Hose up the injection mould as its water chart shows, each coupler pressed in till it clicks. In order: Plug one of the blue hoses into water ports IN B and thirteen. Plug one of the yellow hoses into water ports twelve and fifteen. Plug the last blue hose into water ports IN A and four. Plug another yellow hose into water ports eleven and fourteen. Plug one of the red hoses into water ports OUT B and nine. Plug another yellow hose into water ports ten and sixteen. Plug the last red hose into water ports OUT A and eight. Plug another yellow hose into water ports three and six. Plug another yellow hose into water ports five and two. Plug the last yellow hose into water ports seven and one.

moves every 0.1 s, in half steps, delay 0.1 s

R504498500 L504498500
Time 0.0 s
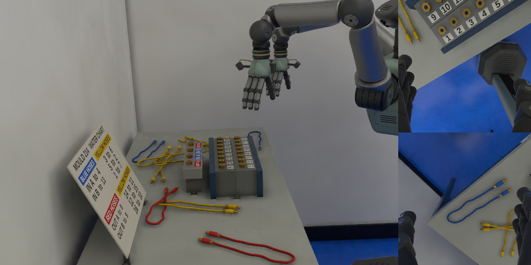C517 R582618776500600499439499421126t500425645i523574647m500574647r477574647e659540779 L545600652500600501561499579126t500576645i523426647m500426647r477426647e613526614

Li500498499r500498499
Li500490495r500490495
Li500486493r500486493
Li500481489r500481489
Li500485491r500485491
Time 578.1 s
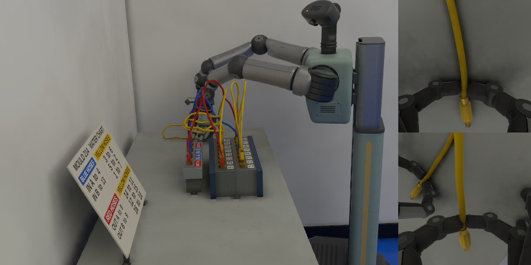C517 R495669825502590456463541583000t500490627i523577645m500507629r477578645e570577851 L496683797494600498559505580004t500511628i523398629m500490631r477398630e534584736

Lt500499500i500501501m500503499
Lt500498499i500504504m500506497r500503502
Lt500496499i500506505m500508496r500507505
Li500507506r500508507
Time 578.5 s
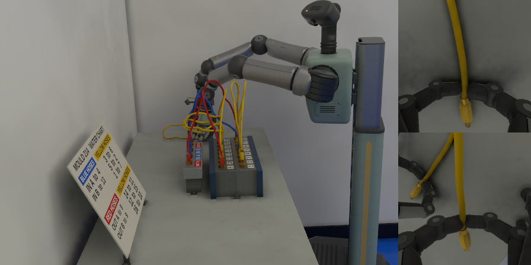C517 R495669825502590456463541583000t500490627i523577645m500507629r477578645e570577851 L496683797494600498559505580004t500511627i523399631m500490630r477401632e534584736

Li500508506r500506505
Li500506504r500506504
Lr500506505
Li500506504r500506504
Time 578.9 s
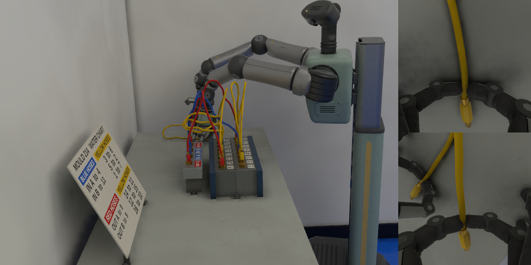C517 R495669825502590456463541583000t500490627i523577645m500507629r477578645e570577851 L496683797494600497559506580003t500511627i523406637m500490630r477406636e534584736

Li500507504
hold
R502492498504502500500 L504498496t500494497i500507504m500512493r500506504
R504476500512506500500 L504474494504498498500t500488493m500520486
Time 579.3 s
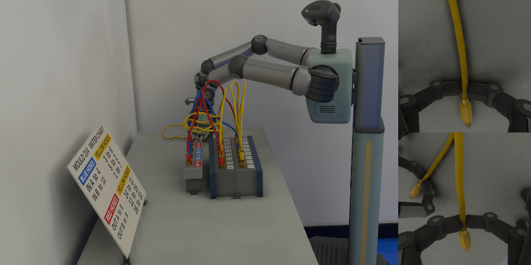C517 R495669825502590456463541583000t500490627i523577645m500507629r477578645e570577851 L496683797493600497559507580003t500511627i523408638m500491630r477406636e534584736

R504456502522510501500 L502440492504496500500t500484490i500507504m500526480r500507504
R508436504532514503500 L497406486504492502500i500507504r500506503
R510424508538518502500 L499388480504490500500t500484490i500507504r500506503e499446470
R511420516540520504500 L497382472504490500500i500506503m500525481r500507503
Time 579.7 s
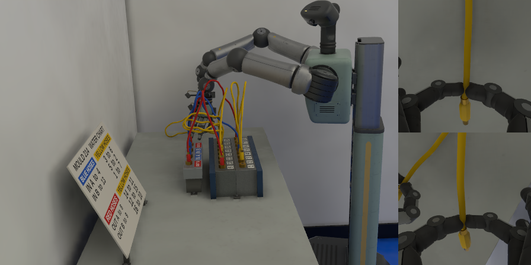C517 R495659827498596473470525592000t500490627i523577645m500507629r477578645e572568850 L495669795493600499556505583000t500510627i523417643m500492629r477415641e534576732

R509418520538520504500 L495382470504490502500r500507503
R511412518530524507500 L493382476504488504500e521426475
R512406512518528509500 L493382484504486506500e533426487
R514400503508532512500 L494382492504484510500i500501500m500526480r500501501e542430496
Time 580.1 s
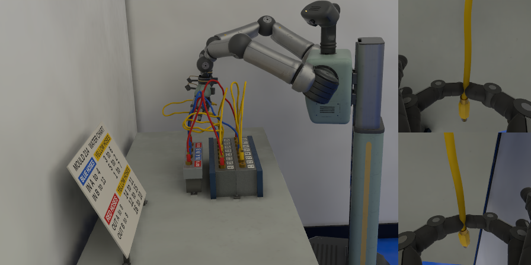C517 R497641831490600499487500599000t500490627i523577645m500507630r477578645e577554844 L493643790491600501549503587000t500509627i523421645m500492629r477421644e535561724

R516404499503534516500 L494394496507482514500e536442493
R516418501503532528500 L492410494511482526500
R518440503508530540500 L492436488516484539500t500484489
R520458503508528550500 L491456486522486549500
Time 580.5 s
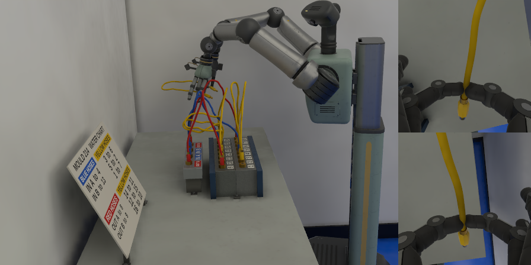C517 R500622833474596506512497599000t500490627i523577645m500507630r477578645e588544848 L491622789475597506536504593000t500510627i523422645m500492630r477422645e542547719

R516462501508522556500 L491464482524490551500
R506450498508514556500 L489452480524494549500
R498434492510508550500 L485434479520496547500
R492422488512504544500 L481422473516498543500
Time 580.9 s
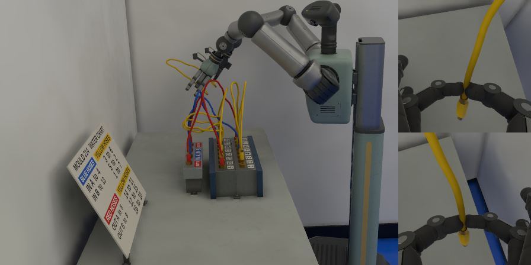C517 R501612833440578517527500596000t500490627i523577645m500507630r477578645e604544860 L488612786441579518529500596000t500509627i523422645m500492630r477422645e543539703

R485414485512502542500 L481416471514498541500
R483412485512500540500 L481412471514498539500
R483412485512500540500 L479412473511500538500
R483410485514500539500e510484490 L479412473512500540500
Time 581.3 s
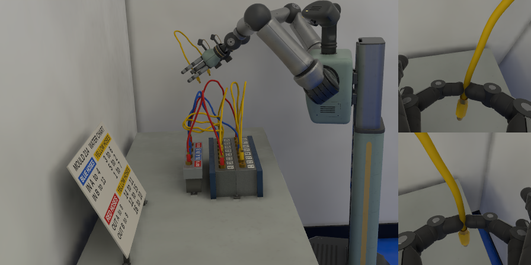C517 R498593831419555523528500596000t500490627i523577645m500507630r477578645e610542861 L483593781420555524528500596000t500509627i523422645m500492630r477422645e548533694

R483416485513500537500e506484488 L479416473511500538500
R483422487511500536500e502490490 L481422473511500536500
R486432489509500530500e500494494 L483432477509500532500
R490448490507500524500e498496494 L487448484507500524500e499500484
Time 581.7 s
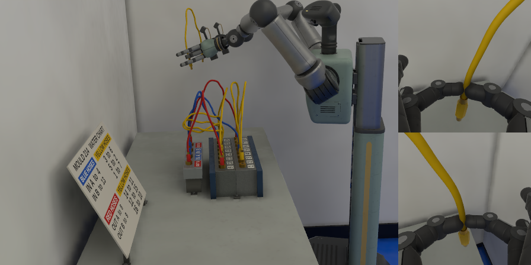C517 R494575829408529527528500596000t500490627i523577645m500507630r477578645e612538859 L478575775408529527528500596000t500509627i523422645m500492630r477422645e553529687

R494464494505500518500t500516489 L492464488507500516500
R498482496 L498482494
hold
R504498498
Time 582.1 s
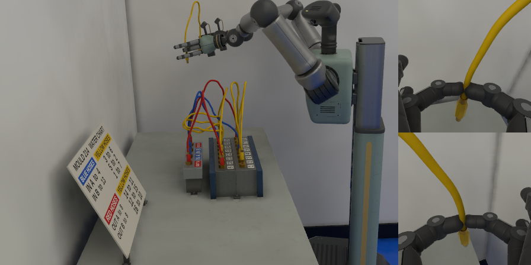C517 R492568828406519528528500596000t500490627i523577645m500507630r477578645e612538858 L476568774406519528529500596000t500509627i523422645m500492630r477422645e553528684

hold
hold
hold
B497501501
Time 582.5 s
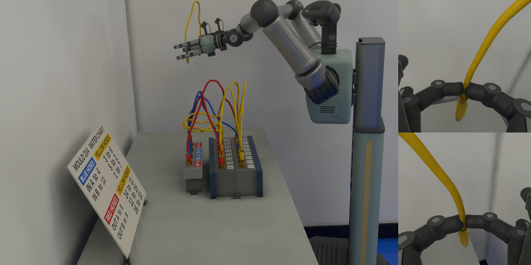C517 R492568828406519528528500596000t500490627i523577645m500507630r477578645e613538858 L477568774406519528529500596000t500509627i523422645m500492630r477422645e553528684

B491504503
B483509507
L508494492 B474513510
B466517513
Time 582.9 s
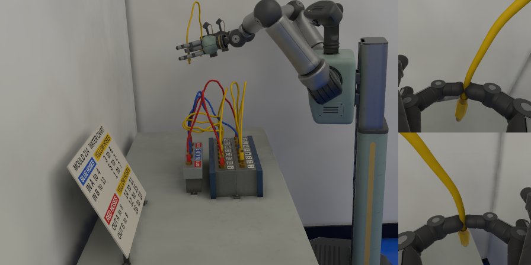C517 R495569823405519526527501596000t500490627i523577645m500507630r477578645e615537855 L480569769406520527527500596000t500509627i523422645m500492630r477422645e557528681

B460520515
B454523518
B448525520
B444527522
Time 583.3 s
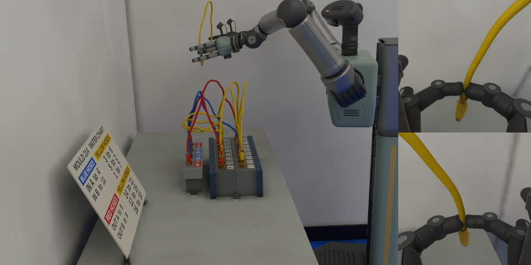C517 R506569801404519522522500598000t500490627i523577645m500507629r477578645e623537841 L494568746404519522522500597000t500509627i523422645m500492630r477422645e574528664

B441529523
B439530524
B437530524
B437530524
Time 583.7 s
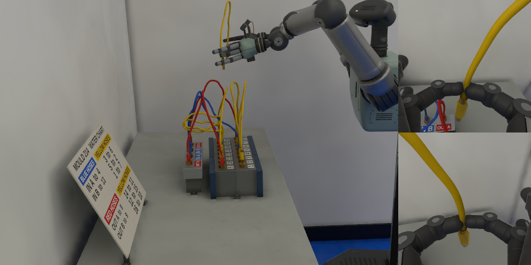C517 R524569772403519515515500599000t500490627i523577645m500507629r477578645e638537821 L516568717403519515515500599000t500509627i523422645m500492630r477422645e600528641

B439529523
B442528523
B445527522
B450525519
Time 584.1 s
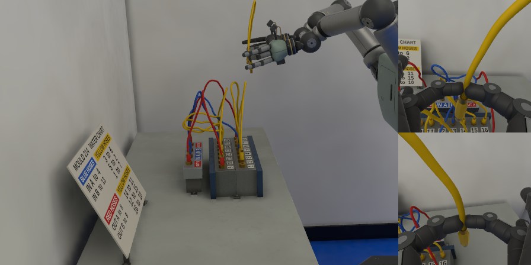C517 R544568745402519508508500600000t500490627i523577645m500507629r477578645e654538802 L540568689402519508509500600000t500509627i523422645m500492630r477422645e630528619

B455522517
B463518515
B469515512
B477512509
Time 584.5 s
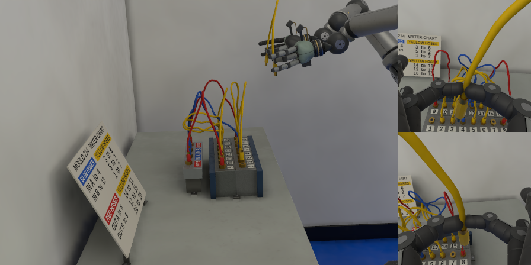C517 R560568726402519503503500600000t500490627i523577645m500507629r477578645e667538788 L558568670402519504504500600000t500509627i523422645m500492630r477422645e652529604

B485508506
B493504503
hold
hold
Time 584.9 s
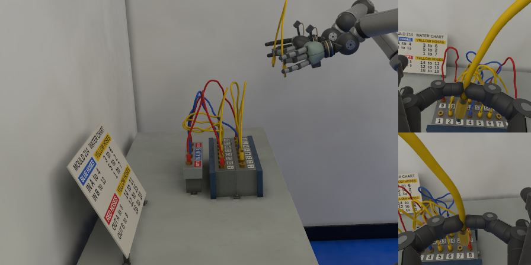C517 R564568721402519502502500600000t500490627i523577645m500507629r477578645e672538782 L563568665402519502502500600000t500509627i523422645m500492630r477422645e661529599

hold
hold
hold
hold
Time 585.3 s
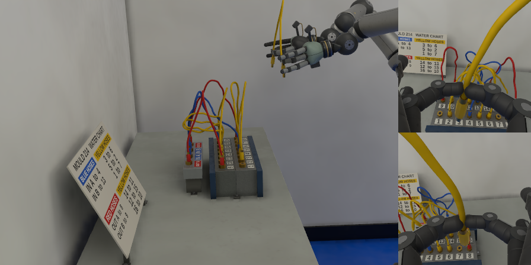C517 R564568722402519502502500600000t500490627i523577645m500507629r477578645e672538783 L563568666402519502502500600000t500509627i523422645m500492630r477422645e661528599

hold
hold
hold
hold
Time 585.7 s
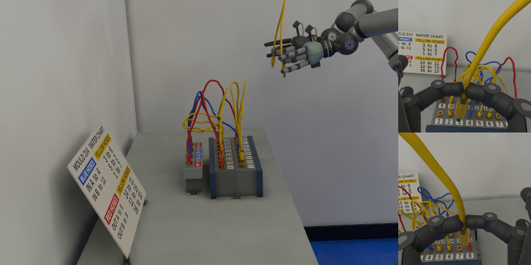C517 R564569721402519502502500600000t500490627i523577645m500507629r477578645e672538783 L563568665402519502502500600000t500509627i523422645m500492630r477422645e661528599

hold
R504496498
hold
hold
R494526494 L496520488500500502500
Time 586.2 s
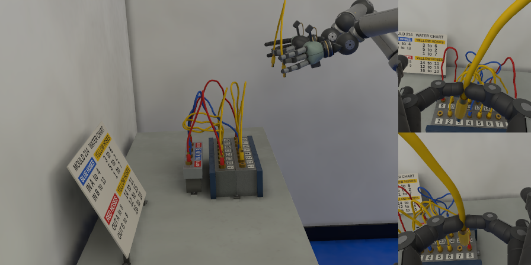C517 R564568721402519502502500600000t500490627i523577645m500507629r477578645e672537783 L563568665402519502502500600000t500509627i523422645m500492630r477422645e661528599

R484556489 L485544479500500504500
R469582483 L475568469500500506500
R463598481e441528476 L468582459500500506500
R463610479500500498500 L468590457500500506500
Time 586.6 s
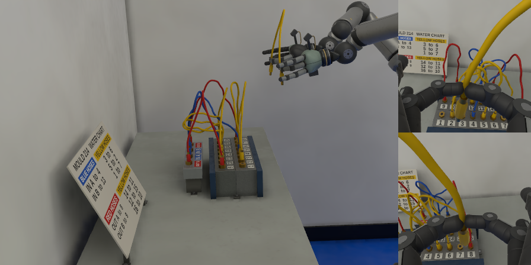C517 R560579720402519502502500600000t500490627i523577645m500507629r477578645e665541780 L560577662401517502502500600000t500509627i523422645m500492630r477422645e657532597

R463610477e427562487 L468592457502500508500
R463610479e428574491 L470592457502500508500e451566466
R461610482e437568482 L468590459500500508500e452578452
R457602482500498500500e445570486 L465586463500500506500e460582450
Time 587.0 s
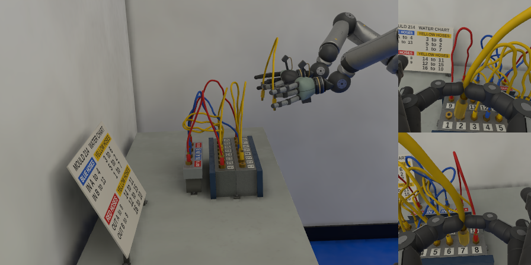C517 R551604715402520502502500600000t500490628i523577645m500507629r477578645e650552776 L552597652401512502502500600000t500509627i523422645m500492630r477422645e647543591

R453588484e453566486 L465576469500500506500e470570459
R448572492e461560486 L465560479e479552477
R444554496e467550483 L466544489500502504500e482536495
R438538500e471548483 L464534499e482528507
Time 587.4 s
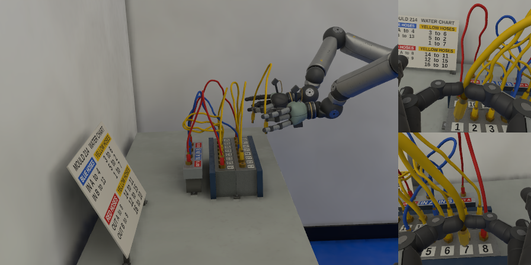C517 R540624712402521502502500600000t500490628i523577645m500507629r477578645e640566772 L544614645400508501501500600000t500509627i523422645m500492630r477422645e641559583

R434528503e473542479 L462530504e478530513
R442522502e477532477 L466524505e480530511
R456514500e483528481 L476516505e484528507
R476504501500500500500 L490506502e492518502
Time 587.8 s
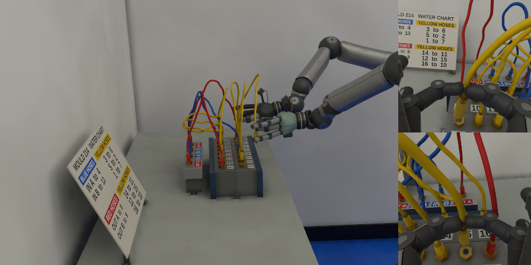C517 R526632712402521502502500600000t500490628i523577645m500507629r477578645e635575768 L536621645400507502502500600000t500509627i523422645m500492630r477422645e637565583

Le496508502
hold
hold
hold
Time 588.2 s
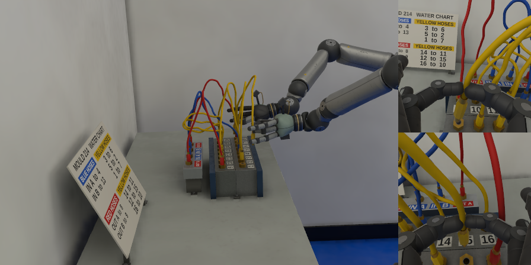C517 R523633712402521502502500600000t500490628i523577645m500507629r477578645e634577767 L534622646400507502502500600000t500509627i523422645m500492630r477422645e636567583

hold
L502498500
R502498500
hold
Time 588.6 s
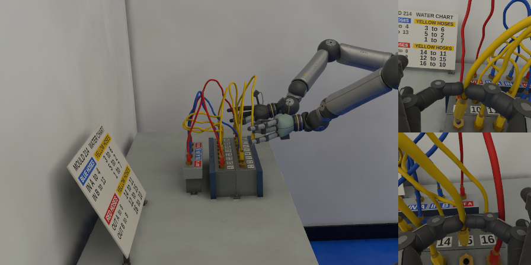C517 R523633712402521502502500600000t500490628i523577645m500507629r477578645e634577767 L534622646400507502502500600000t500509627i523422645m500492630r477422645e636567583

L502498500
hold
hold
hold
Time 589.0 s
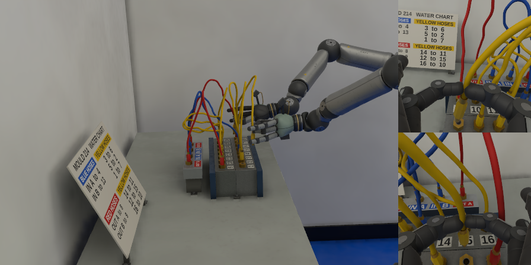C517 R523633712402521502502500600000t500490628i523577645m500507629r477578645e634577767 L534622646400507502502500600000t500509627i523422645m500492630r477422645e636567583

hold
R510504500
R518510501
R520514501
R520514501
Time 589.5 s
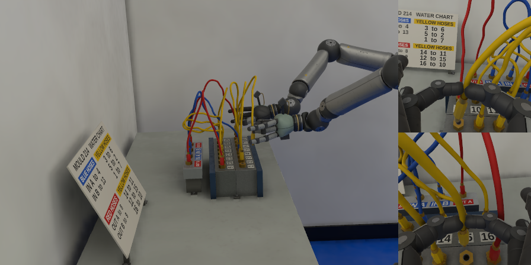C517 R524634712402521502502500600000t500490628i523577645m500507629r477578645e634577768 L534622646400507502502500600000t500509627i523422645m500492630r477422645e636567583

hold
hold
R502498500
hold
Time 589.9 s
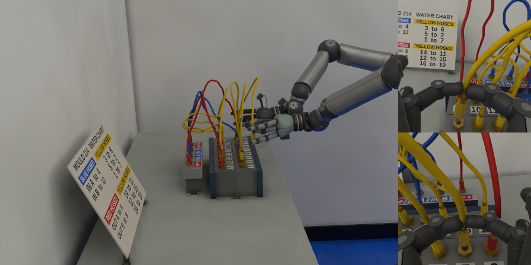C517 R526636712402521502502500600000t500490628i523577645m500507629r477578645e634577768 L534622646400507502502500600000t500509627i523422645m500492630r477422645e636567583

hold
hold
hold
R504502502
R506508502
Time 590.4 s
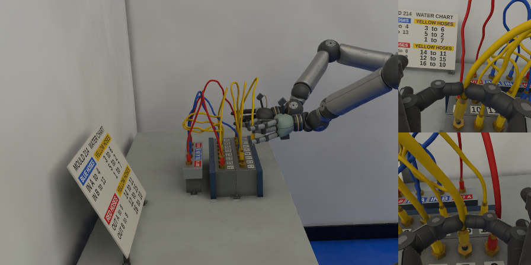C517 R526636712402521502502500600000t500490628i523577645m500507629r477578645e634577768 L534622646400507502502500600000t500509627i523422645m500492630r477422645e636567583

R504512500
R498510500
R496508500
R496510500
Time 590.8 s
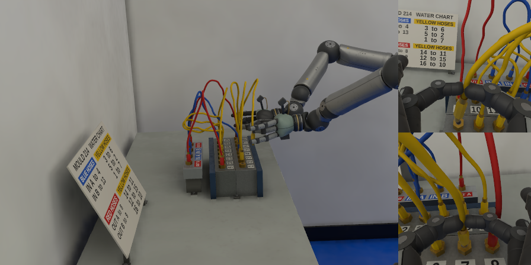C517 R526639712402521502502500600000t500490628i523577645m500507629r477578645e634578768 L534622646400507502502500600000t500509627i523422645m500492630r477422645e636567583

R496510498
R498508496
R500508496t500515490m500476482
Rt500516489m500474480
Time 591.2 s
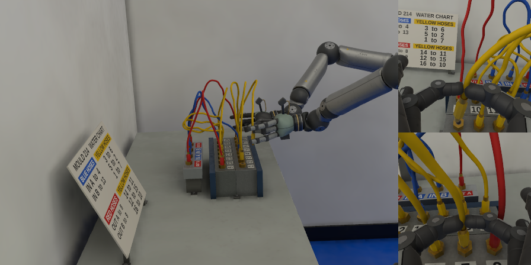C517 R525641712402520502502500600000t500490628i523577645m500507629r477578645e633579766 L534622646400507502502500600000t500509627i523422645m500492630r477422645e636567583

hold
hold
R502512502e496516500
R502520502e494524500
